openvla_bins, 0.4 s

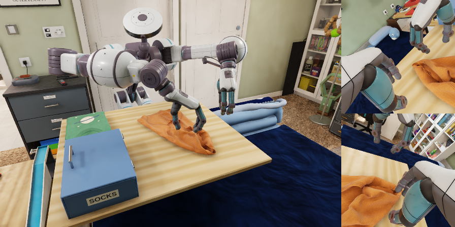R 66 50 846, 3 89 45, 99 3 -13, 50, tips 21 23 153, 30 93 154, 6 93 155. L 230 -25 917, 0 91 41, 0 -41 91, 45, tips 21 -25 153, 30 -91 154, 6 -91 154. Base. Camera 1407, -2 -89 -46

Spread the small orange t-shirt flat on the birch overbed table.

141 131 149 126 90 108 107 128 128 128 128 128 128 128 128 128 131 126 138 125 168 147 97 128 128 128 128 128 128 128 128 128 128 128 128
